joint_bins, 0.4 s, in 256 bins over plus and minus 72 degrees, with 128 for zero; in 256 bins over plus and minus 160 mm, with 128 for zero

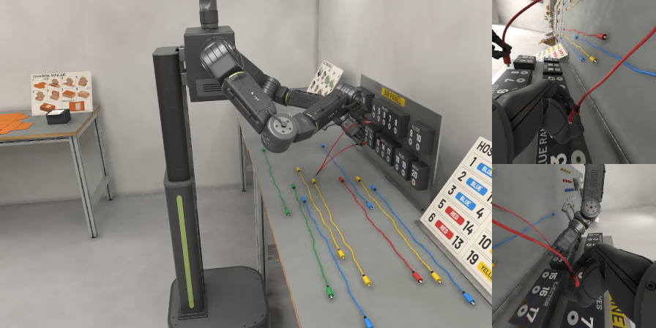R joints 33 38 -33 101 67 -55 -71, 579 -143 220, 63 5 -78, 0 100 6, 4, tips 15 27 90, 16 48 92, 5 38 54, -9 36 48, -19 35 44. L joints 43 14 -57 66 61 -32 -74, 625 -16 90, 63 -5 -77, 0 100 -7, 4, tips 14 -26 90, 16 -48 91, 5 -38 54, -8 -36 48, -18 -35 44. Torso joints 880. Base. Camera 33 -1560 687, 7 92 -38, 99 -10 -5

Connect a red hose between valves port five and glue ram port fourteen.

128 128 128 128 128 128 128 0 128 128 128 128 128 128 128 128 128 128 128 128 128 128 128 131 126 128 121 136 124 123 0 128 128 128 128 128 128 128 128 128 128 128 128 128 128 128 128 128 128 128
